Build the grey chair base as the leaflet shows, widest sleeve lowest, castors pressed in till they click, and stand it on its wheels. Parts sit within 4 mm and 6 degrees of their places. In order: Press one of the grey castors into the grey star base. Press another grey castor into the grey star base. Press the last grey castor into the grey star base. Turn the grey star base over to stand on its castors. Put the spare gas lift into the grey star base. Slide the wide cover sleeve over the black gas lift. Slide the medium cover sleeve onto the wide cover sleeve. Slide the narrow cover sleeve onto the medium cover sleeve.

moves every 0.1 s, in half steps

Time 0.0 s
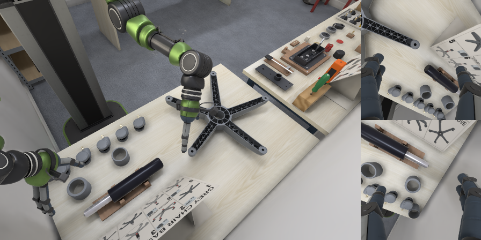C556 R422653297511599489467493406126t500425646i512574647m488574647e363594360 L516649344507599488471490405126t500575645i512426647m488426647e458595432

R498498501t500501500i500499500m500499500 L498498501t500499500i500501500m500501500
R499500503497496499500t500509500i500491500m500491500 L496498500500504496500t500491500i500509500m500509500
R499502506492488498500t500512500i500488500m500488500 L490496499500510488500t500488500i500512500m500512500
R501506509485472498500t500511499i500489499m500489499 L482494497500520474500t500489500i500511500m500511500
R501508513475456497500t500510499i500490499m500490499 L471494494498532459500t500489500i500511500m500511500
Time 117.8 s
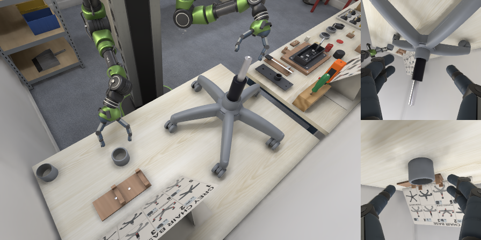C556 R441693356521567428596499527094t500444645i512555647m488555647e413634478 L587643445462564433591514462095t500557646i512444647m488445647e514636509

R512546454t500505500i500495500m500496500
R514550447500502503500t500506500i500495500m500496500
R514548450t500506500i500495500m500496500
R511536461t500506500i500495500m500496500
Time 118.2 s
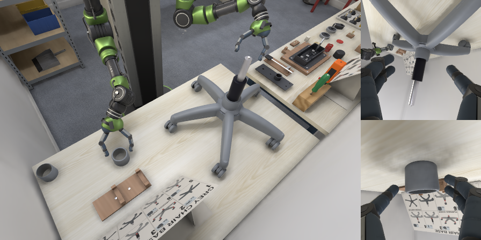C556 R443701348520567428596501527082t500451645i512549647m488551647e417636469 L587643445462564433591514462095t500557646i512444647m488445647e514636509

R507526475500500500500t500505500i500495500m500496500
Rt500505500i500495500m500496500
Rt500505500i500495500m500495500
Rt500505500i500495500m500495500
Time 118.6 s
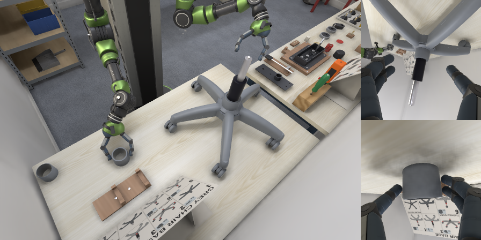C556 R444703345520567428596500527071t500457645i512544647m488546647e418636465 L587643445462564433591514462095t500557646i512444647m488445647e514636509

R500500500t500505500i500495500m500495500
Rt500505500i500495500m500495500
R500496500t500500501i500501500m500495500
R499484501t500501500i500499500m500499500
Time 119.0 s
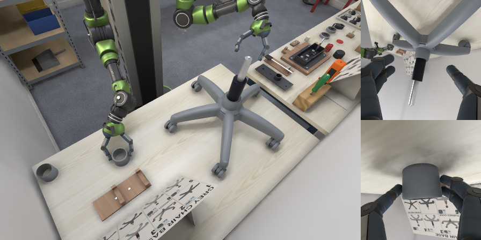C556 R444703345520567428596500527067t500458646i512542647m488542647e419636465 L587643445462564433591514462095t500557646i512444647m488445647e514636509

R499466501t500510498i500492499m500494499
R504438504500498500500t500521496i500485498m500487498
R512412508500496500500t500526494i500480497m500481497
R536388516499492501500i500480497
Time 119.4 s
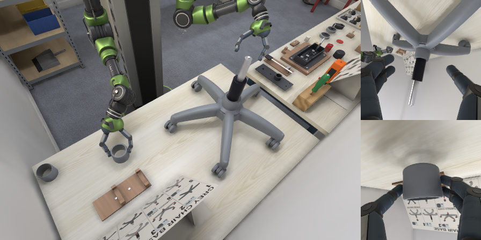C556 R445693346520567429596500528063t500462645i512542646m488542646e417636467 L587643445462564433591514462095t500557646i512444647m488445647e514636509

R558376526497488503500t500525494i500478497m500479497
R582370537497484503500
R597368542496482501500
R605368545496480501500
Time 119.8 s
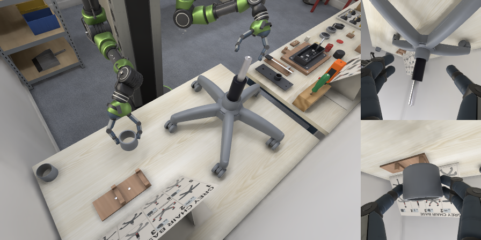C556 R459672351525566429593503536063t500462645i512541646m488542646e415636470 L587643445462564433591514462095t500557646i512444647m488445647e514636509

R609368547496478501500
R611368549499476501500
R613368549500474500500
R615368550500474500500
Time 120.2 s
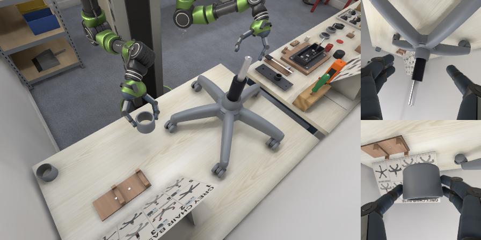C556 R477651359533566433588504547063t500462645i512541646m488542646e415636466 L587643445462564433591514462095t500557646i512444647m488445647e514636509

R616370549500472500500
R618372550501470499500
R618374550501468499500
R618376550503466497500
